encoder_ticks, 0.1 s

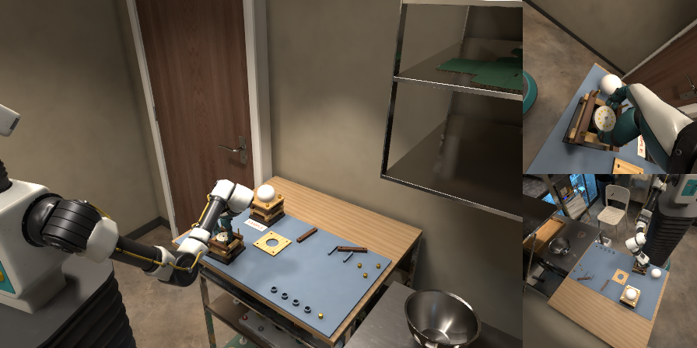R joints 31 20 84 53 -98 -59, 522 -270 95, -1 0 -100, 40 92 -1, 52, tips 15 11 124, 24 78 125, 6 80 125, -10 43 56, -22 42 51. Torso joints 443. Base. Camera -487 -860 983, 81 34 -48, 36 -93 -5
2399,2275,2999,2650,931,1380,52,15,11,124,24,78,125,6,80,125,-10,43,56,-22,42,51,443,0,0,2048

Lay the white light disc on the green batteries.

2426,2300,3014,2669,912,1427,47,15,15,124,24,78,125,6,78,125,-10,40,66,-21,40,60,443,0,0,2048
